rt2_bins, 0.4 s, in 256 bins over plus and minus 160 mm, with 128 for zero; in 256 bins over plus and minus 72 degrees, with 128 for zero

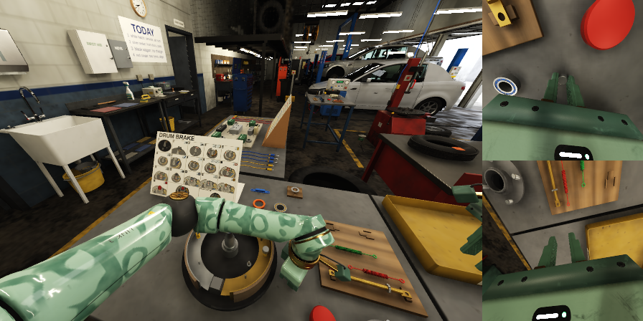R 444 -393 1064, 0 -1 -100, 100 -1 0, 24. L 404 -67 875, 1 0 -100, -87 49 0, 17. Base. Head 14 31. Camera 155 22 1394, 83 21 -51, 25 -97 0

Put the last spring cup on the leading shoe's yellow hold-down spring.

0 128 128 128 128 128 128 200 122 142 176 128 128 131 232 128 128 128 128 128
